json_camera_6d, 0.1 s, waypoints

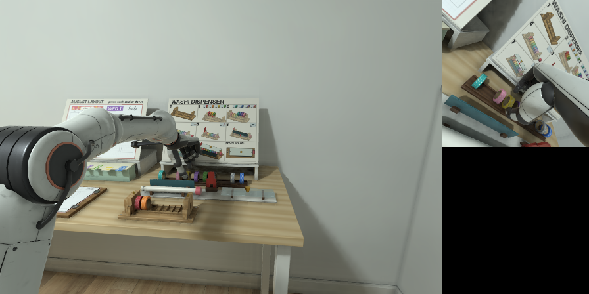R -138 93 953, 23 85 47, 11 -50 86, 29, tips 21 32 177, 22 101 178, 9 62 105, -14 57 94, -30 56 85. Base. Camera 1169, -1 -97 -25
{"arm": {"position": [-0.138, 0.093, 0.953], "rotation": [-0.968, 0.146, 0.205, 0.107, -0.498, 0.861], "gripper": 0.029, "thumb": [0.021, 0.032, 0.177], "index": [0.022, 0.101, 0.178], "middle": [0.009, 0.062, 0.105], "ring": [-0.014, 0.057, 0.094], "little": [-0.030, 0.056, 0.085]}, "base": [0.000, 0.000, 0.000]}

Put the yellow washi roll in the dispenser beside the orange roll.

{"arm": {"position": [-0.139, 0.110, 0.958], "rotation": [-0.970, 0.142, 0.197, 0.102, -0.498, 0.861], "gripper": 0.028, "thumb": [0.021, 0.031, 0.176], "index": [0.021, 0.100, 0.178], "middle": [0.009, 0.062, 0.105], "ring": [-0.014, 0.057, 0.093], "little": [-0.030, 0.055, 0.084]}, "base": [0.000, 0.000, 0.001]}
